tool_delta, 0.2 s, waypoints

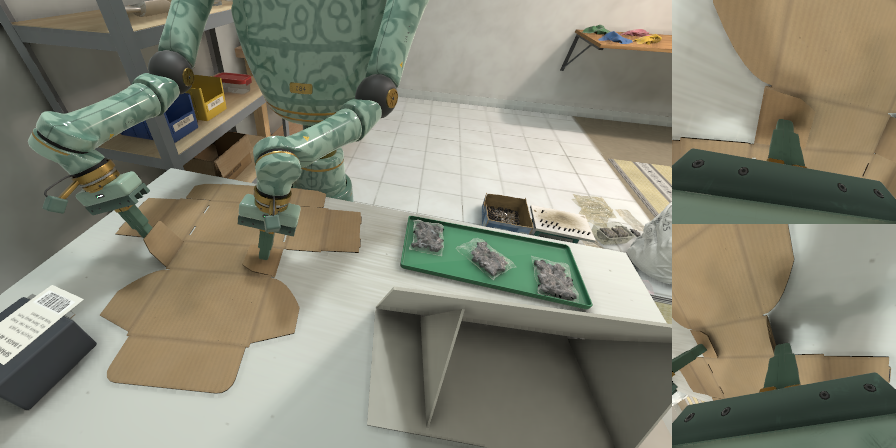R -388 435 462, 33 94 -9, -94 33 8, 0. L -146 476 444, -22 96 -15, -97 -21 9, 0. Base. Camera 1297, 1 66 75, 100 -1 0

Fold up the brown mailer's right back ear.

R499468513501505500500 L499499504500500500500 B500500500
